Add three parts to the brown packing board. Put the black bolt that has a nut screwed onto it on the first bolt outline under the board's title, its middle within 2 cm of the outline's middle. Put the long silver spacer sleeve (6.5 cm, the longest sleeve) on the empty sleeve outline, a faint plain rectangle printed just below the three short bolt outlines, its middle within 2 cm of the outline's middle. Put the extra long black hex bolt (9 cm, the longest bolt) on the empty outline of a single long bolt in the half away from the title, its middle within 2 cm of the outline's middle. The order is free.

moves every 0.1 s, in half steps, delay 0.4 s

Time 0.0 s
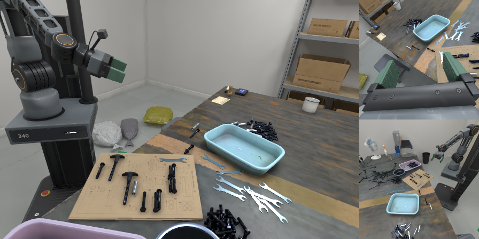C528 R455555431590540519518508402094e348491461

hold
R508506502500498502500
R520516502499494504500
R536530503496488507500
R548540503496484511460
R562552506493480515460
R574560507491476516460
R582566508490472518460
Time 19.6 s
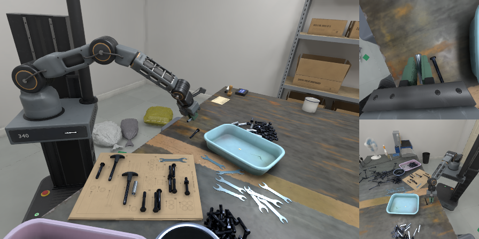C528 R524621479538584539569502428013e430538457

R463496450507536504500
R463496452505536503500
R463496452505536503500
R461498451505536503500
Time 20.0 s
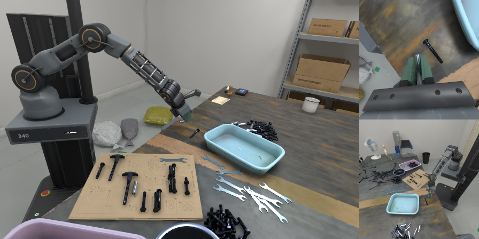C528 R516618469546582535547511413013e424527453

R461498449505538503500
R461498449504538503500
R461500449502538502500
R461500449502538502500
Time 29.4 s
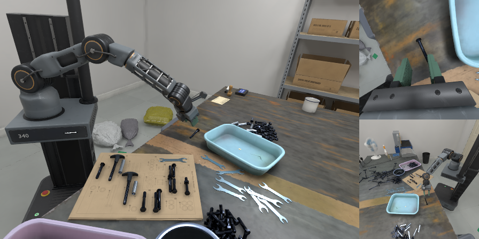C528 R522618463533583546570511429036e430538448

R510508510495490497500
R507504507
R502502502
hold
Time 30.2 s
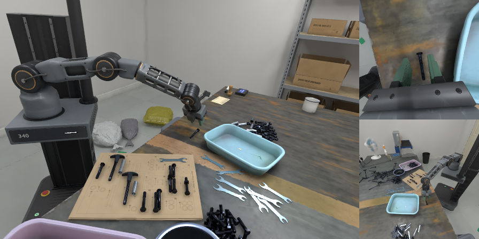C528 R529622470526586544585501448036e435554451

R498540498
R496540497
R496538499498500500500
R498536500
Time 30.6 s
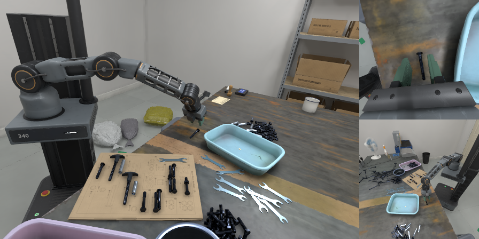C528 R529623470527586544585501448036e435554451

R500526500
R498518498
hold
R500502500
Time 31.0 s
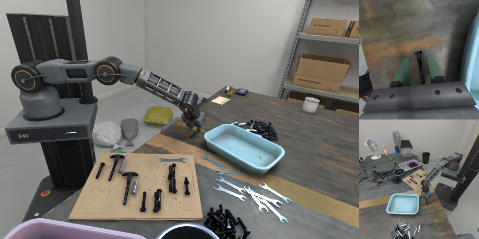C528 R529631469527585544586500448036e436558451

hold
R500500500500498500464
hold
hold
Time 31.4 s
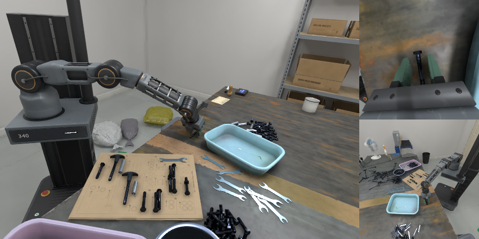C528 R528635469527586544586500448036e436561451

hold
hold
hold
hold
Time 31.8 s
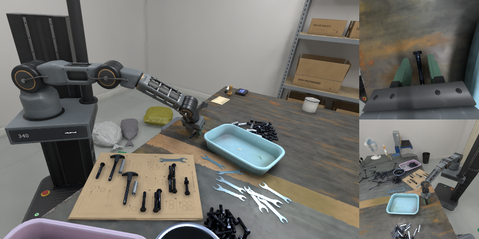C528 R529635469527586544586499449036e436562451

hold
hold
hold
R500490500
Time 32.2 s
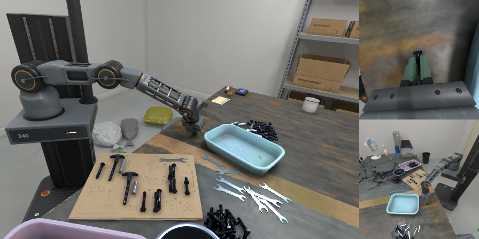C528 R528635469527586544586500449009e436562451

R500478500
R498460498502504498500
R497446495503508496500
R490438488507514497500
R486438479511522498500
R478444465513530498500
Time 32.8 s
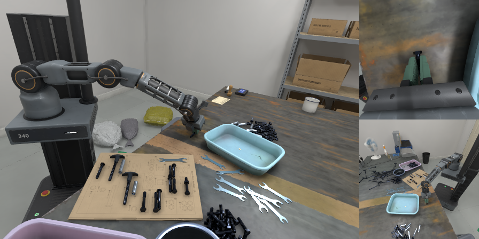C528 R528633469527586544586500449009e436560451

R470454453514534501500
R466466446512536502500
R464478444510536502500
R463484442510538502500
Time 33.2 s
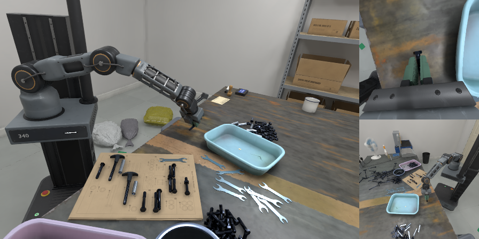C528 R527621467533583545580501440009e433546450

R463488442510538502500
R463490442508536502500
R463494440505536503500
R463494440504538503500
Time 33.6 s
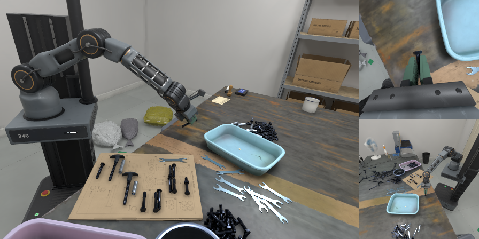C528 R520614456544579542562507422009e426530445

R463496442504538503500
R463496442504538501500
R463498440502538500500
R461498439502538502500
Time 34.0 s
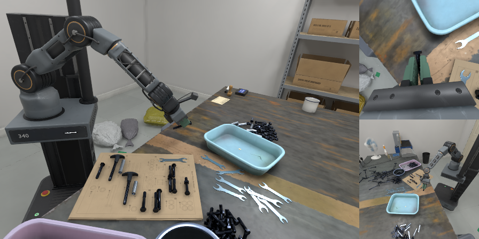C528 R512612444554578533538513408009e419521442

R461498439502538502500
R461498439500538502500
R461500439500538502500
R461500439500538502500
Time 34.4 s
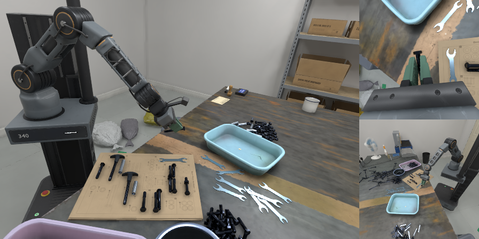C528 R504611431560578518510515402009e413515439

R459500439500538502500
R459500441500538502500
R459500441497538504500
R459502441497538504500
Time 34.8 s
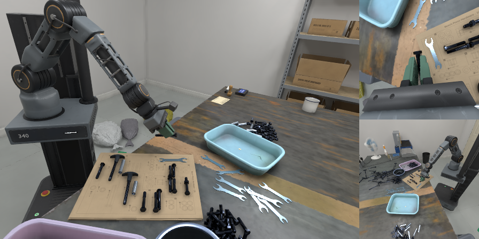C528 R496611418562579501482515403009e408511437

R457504440499538504500
R459504441499538504500
R459504441499538504500
R458506443499538504500
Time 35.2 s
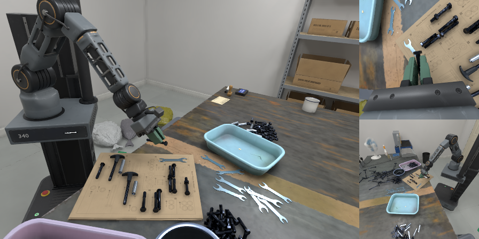C528 R487610405558580484456514411009e404509436

R458508443499538506500
R458510443499538506500
R458512443499538506500
R458514445499538506500
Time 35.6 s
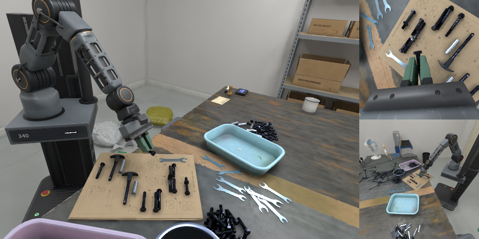C528 R479611392549581468432512427009e402508433

R460518447501538506500
R460520447501538506500
R459524449503536507500
R464524454503532507500
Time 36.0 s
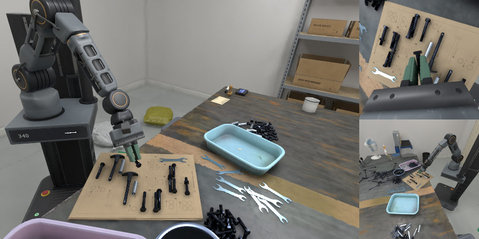C528 R470614380535583455414508449009e402509430

R471524464501528506500
R477520471501524504500
R482516478502518502500
R487514485502514502500
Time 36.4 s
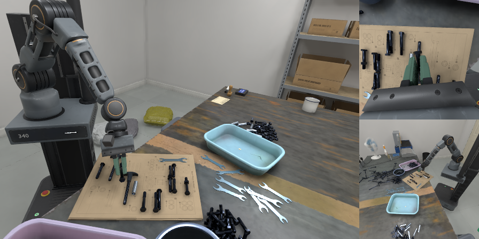C528 R461618369517584449403504475009e404513425

R492508490500508502500
R497504495500504502500
hold
hold
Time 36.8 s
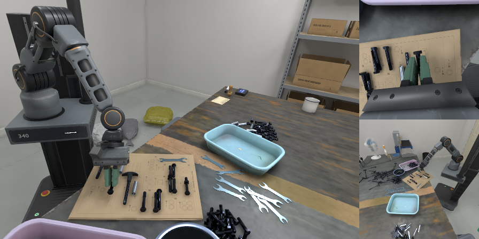C528 R455623362505585448400501492009e406517421

hold
R500510502
R498520502
R498526502500498498500
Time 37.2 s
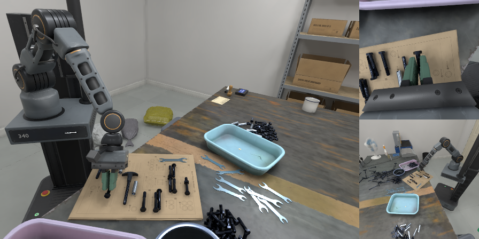C528 R454624361501585448400500497009e407518420

R498526502
R498526502
R498524502
R498518502
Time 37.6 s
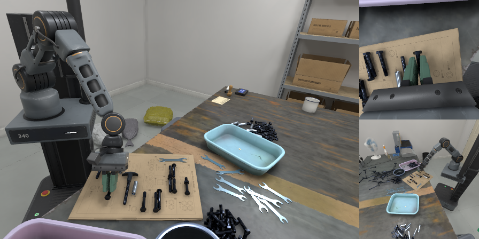C528 R454627361502585448400500497009e408519420

R500512500
hold
hold
hold
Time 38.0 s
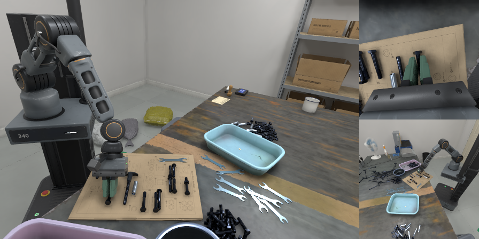C528 R454632362502586448400500496009e409522418

R500500500500500500512
hold
hold
hold
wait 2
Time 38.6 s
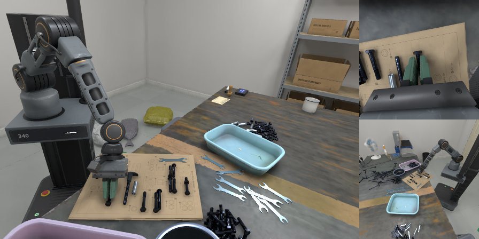C528 R454633362503586449400500496009e410523418

R500496500
R500488500
R498474502
R498460502
R499448506500500500540
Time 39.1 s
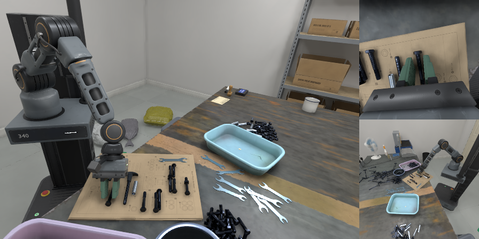C528 R454633362503586449400500496021e410523418

R499436514500500500540
R499428524500500500540
R497426534500500500540
R497436538502500500540
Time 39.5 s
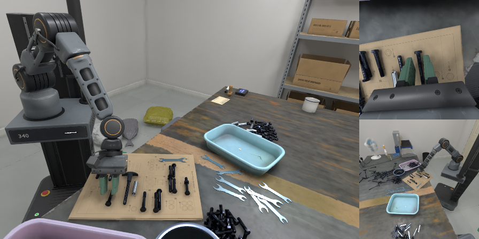C528 R453628362503586448400500496021e408520419

R497448536502500500540
R498462530500502500540
R500476522500500500540
R500488512500500502533
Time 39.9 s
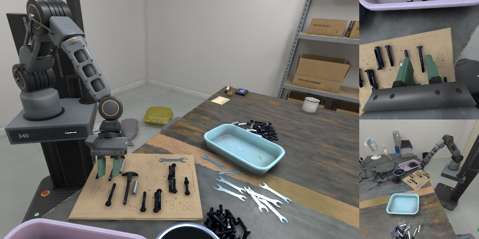C528 R453613367503586448400501496034e402510426

hold
hold
hold
hold
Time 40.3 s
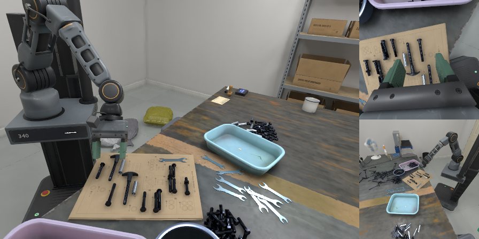C528 R453605373503586449400501496070e397505431

hold
hold
hold
hold
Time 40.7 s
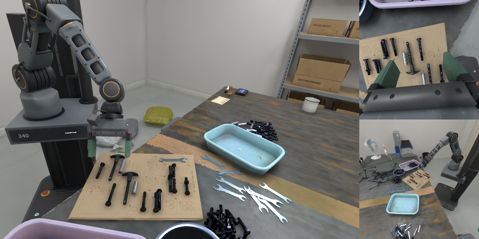C528 R453604374502586448400500496094e397505432

hold
hold
hold
hold
